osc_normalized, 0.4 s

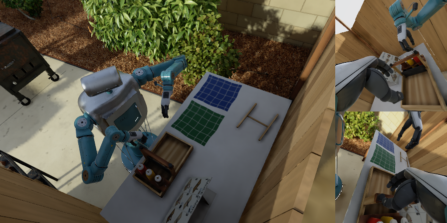R 374 -97 267, 2 -9 -100, 39 92 -8, 30, tips 15 24 124, 24 69 125, 6 70 125. L 392 149 323, 15 -21 -97, -55 79 -26, 61, tips 15 -9 124, 21 -84 126, 4 -84 126. Base. Camera 984 -282 1330, -47 35 -81, 74 66 -15

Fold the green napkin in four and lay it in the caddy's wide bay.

[0.000, 0.000, 0.000, 0.000, 0.000, 0.000, 0.37, 0.000, 0.000, 0.000, 0.000, 0.000, 0.000, 0.000, 0.000, 0.000, 0.000, 0.000, 0.000, 0.000, 0.000, 0.000, -0.26, 0.000, 0.000, 0.000, 0.000, 0.000, 0.000, 0.000, 0.000, 0.000, -0.102, 0.424, -0.141]
